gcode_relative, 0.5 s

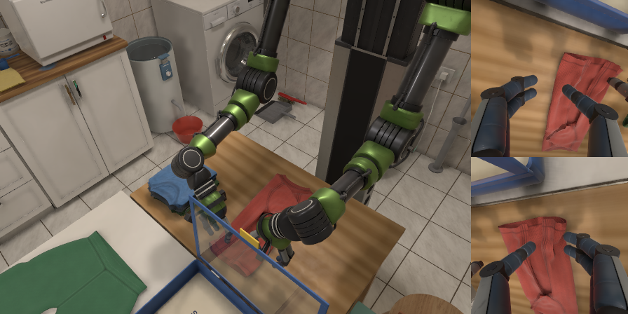R 614 -37 60, 6 20 -98, -4 -98 -21, 43, tips 0 -30 145, 12 30 147, -12 30 147. L 587 119 87, 5 -10 -99, 16 -98 10, 38, tips 0 28 145, 12 -27 146, -12 -27 147. Base. Camera 955 408 909, -49 -52 -70, -68 73 -5

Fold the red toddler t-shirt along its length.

T1 G91 G1 X-3.0 Y-10.6 Z-1.5 A-4.0 B1.0 C3.8 S40.7
T1 M100 (thumb) 0.0 1.2 0.2
T1 M100 (index) 0.0 -2.1 -0.2
T1 M100 (middle) 0.0 -2.1 -0.2
T2 G91 G1 X13.6 Y-21.0 Z-20.9 A-0.4 B-0.3 C-4.9 S39.4
T2 M100 (index) 0.0 -1.2 0.1
T2 M100 (middle) 0.0 -1.1 0.0
